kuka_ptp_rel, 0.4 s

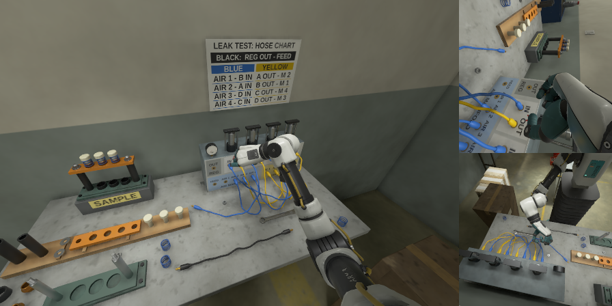R joints 31 32 106 62 -81 -80, 584 -299 1064, 70 -9 -71, 12 99 0, 18, tips 17 24 107, 17 70 108, 7 43 75, -10 40 66, -22 39 60. Torso joints 379. Base. Head -22 33. Camera 83 -39 1500, 77 -31 -56, -38 -93 0

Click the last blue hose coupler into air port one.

PTP_REL {A1 -0.15, A2 0.56, A3 -0.24, A4 0.64, A5 0.45, A6 -0.15}
GRIP(18.4)
SET_base({forward 28.0, left 112.7, turn_left -6.20})
